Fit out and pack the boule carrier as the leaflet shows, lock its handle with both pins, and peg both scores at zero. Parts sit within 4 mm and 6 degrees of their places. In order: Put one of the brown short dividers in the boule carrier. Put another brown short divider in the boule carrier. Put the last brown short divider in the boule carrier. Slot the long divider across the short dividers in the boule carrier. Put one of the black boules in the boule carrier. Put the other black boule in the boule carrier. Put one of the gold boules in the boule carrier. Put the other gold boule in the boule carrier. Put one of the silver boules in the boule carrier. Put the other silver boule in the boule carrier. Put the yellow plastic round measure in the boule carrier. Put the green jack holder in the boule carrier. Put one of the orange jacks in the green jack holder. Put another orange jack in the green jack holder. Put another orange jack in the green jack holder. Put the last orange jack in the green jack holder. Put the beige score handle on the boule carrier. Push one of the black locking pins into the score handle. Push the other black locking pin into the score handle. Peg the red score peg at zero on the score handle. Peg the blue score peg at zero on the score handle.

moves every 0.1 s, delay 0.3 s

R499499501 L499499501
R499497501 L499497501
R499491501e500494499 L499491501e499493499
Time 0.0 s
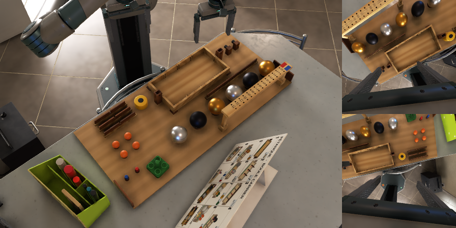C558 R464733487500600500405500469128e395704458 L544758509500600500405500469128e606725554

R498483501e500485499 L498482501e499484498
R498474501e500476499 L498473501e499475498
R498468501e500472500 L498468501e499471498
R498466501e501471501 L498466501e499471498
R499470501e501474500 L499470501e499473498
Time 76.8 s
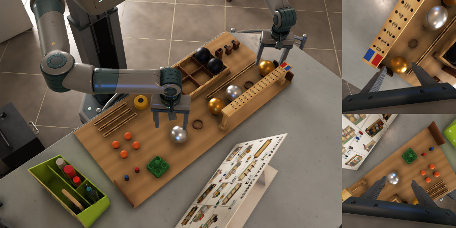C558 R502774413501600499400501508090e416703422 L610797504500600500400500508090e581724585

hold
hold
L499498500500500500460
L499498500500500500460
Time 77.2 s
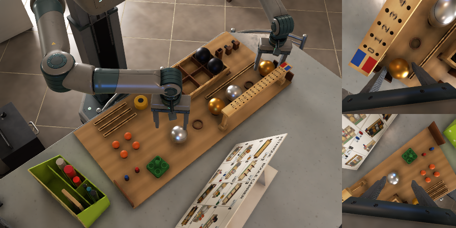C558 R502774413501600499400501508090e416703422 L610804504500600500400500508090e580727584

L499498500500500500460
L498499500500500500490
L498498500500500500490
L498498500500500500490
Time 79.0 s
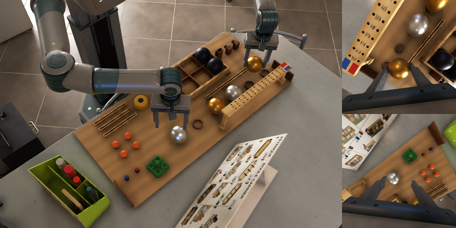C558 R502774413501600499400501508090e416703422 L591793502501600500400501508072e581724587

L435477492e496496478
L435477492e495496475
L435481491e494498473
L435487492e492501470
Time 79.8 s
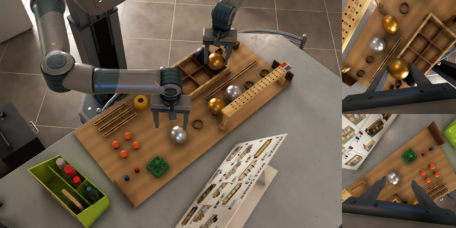C558 R502774413501600499400501508090e416703422 L547782496501600500400501508072e579721576

L494513501e497509497
L499506501e499506500
L499501501e499504499
Le499501498
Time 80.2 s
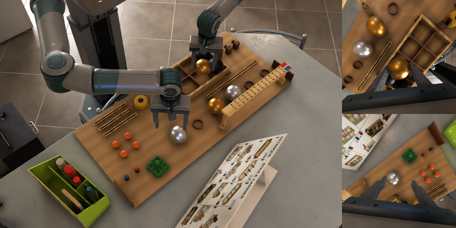C558 R502774413501600499400501508090e416703422 L536791494500600500400500508072e576727569

L499498501
hold
hold
hold
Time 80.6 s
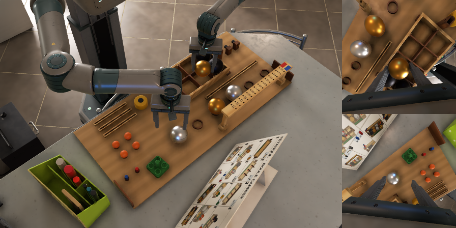C558 R502774413501600499400501508090e416703422 L536792494500600500400500508072e576728569

hold
L499497501
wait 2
L499502501
L500506501
L500512501
L500515501
L499516501
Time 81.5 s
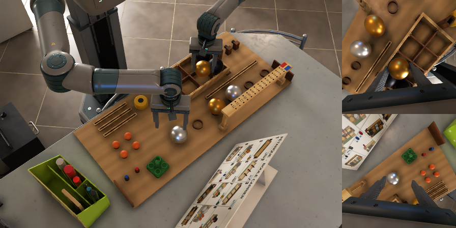C558 R502774413501600499400501508090e416703422 L536792494500600500400500508072e576728569

L499515502
L499511501
L499506501
L499501501
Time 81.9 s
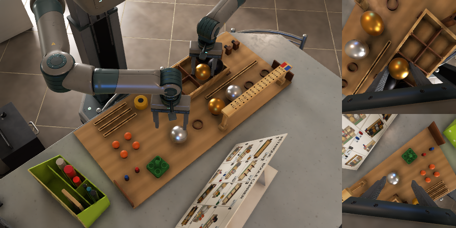C558 R502774413501600499400501508090e416703422 L537798494500600500400500508072e575731570

hold
hold
hold
L499499501499500500514
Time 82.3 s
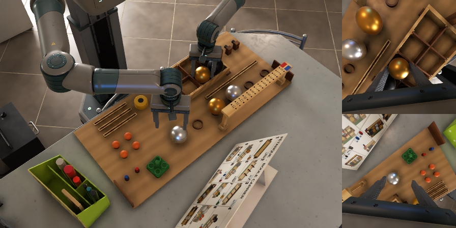C558 R502774413501600499400501508090e416703422 L537802494500600500400500508072e575733570

L499499501499500500507
hold
hold
L499496501
L499490501
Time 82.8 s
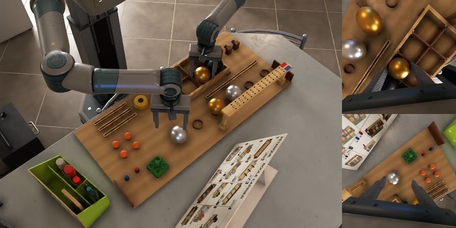C558 R502774413501600499400501508090e416703422 L537802494500600499400500508079e575734571

L499481501
L499474501501500500500
L502472493
L506475478e496484479
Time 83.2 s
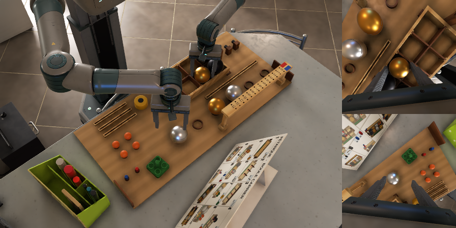C558 R502774413501600499400501508090e416703422 L537799494500600499400500508079e575732571

L512481461e491485469
L515486449
L517490443
L518491441
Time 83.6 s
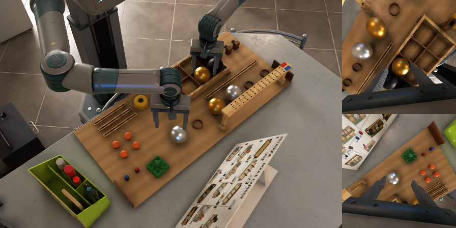C558 R502774413501600499400501508090e416703422 L538792490500600500400500508079e575728568

L518492441498500499511
L517493444
L514497454
L510503468
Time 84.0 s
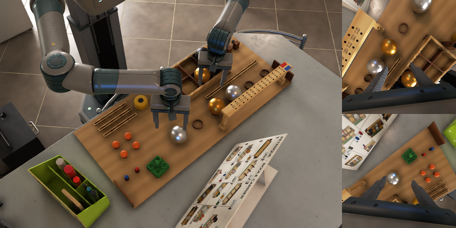C558 R502774413501600499400501508090e416703422 L545788467499600501400499508084e567724549

L506506483
L503506494
L501504499
hold
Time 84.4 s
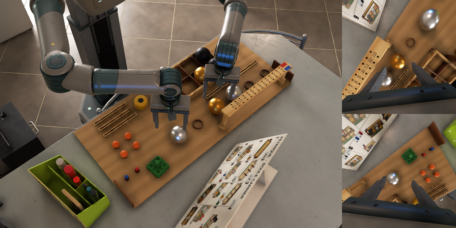C558 R502774413501600499400501508090e416703422 L549788454499600500400499508090e561722540

L500501501
hold
hold
hold
